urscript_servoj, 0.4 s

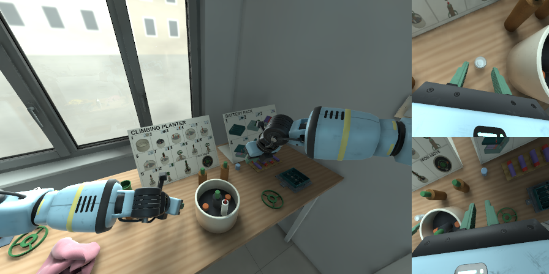R joints 131 36 -115 90 -92 55 41, 636 -190 185, 41 12 -90, 27 -96 0, 22. L joints 101 40 -101 114 -139 64 74, 524 125 51, 52 -15 -84, -26 -97 1, 52. Torso joints 433. Base. Camera 189 0 567, 86 0 -52, 0 -100 0
servoj([2.2872, 0.6200, -2.0059, 1.5693, -1.6103, 0.9681, 0.7093]) # right
rq_move(205) # right
servoj([1.7697, 0.6906, -1.7650, 1.9942, -2.4249, 1.1108, 1.2896]) # left
rq_move(135) # left
set_torso([0.433])
set_base([0.000, 0.000, 0.0000])

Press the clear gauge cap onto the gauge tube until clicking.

servoj([2.2875, 0.6199, -2.0059, 1.5699, -1.6106, 0.9683, 0.7103]) # right
servoj([1.7159, 0.6322, -1.7692, 1.8664, -2.4565, 1.0586, 1.2688]) # left
set_base([0.000, 0.000, 0.0001])
